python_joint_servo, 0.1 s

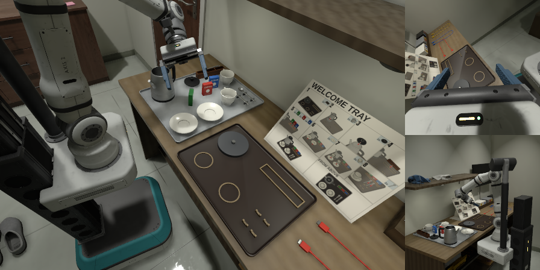R joints -24 3 122 -48 92 -28, 396 -33 304, -7 -85 -53, -93 25 -28, 110. Torso joints 410. Base. Camera 200 -547 682, 30 58 -76, 91 -40 6
arm.servo_j([-0.418, 0.046, 2.121, -0.843, 1.608, -0.483])
arm.gripper.move(0.110)
torso.move(0.410)
base.move(0.000, 0.000, 0.000)

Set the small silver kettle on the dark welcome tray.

arm.servo_j([-0.473, -0.052, 2.103, -0.697, 1.479, -0.506])
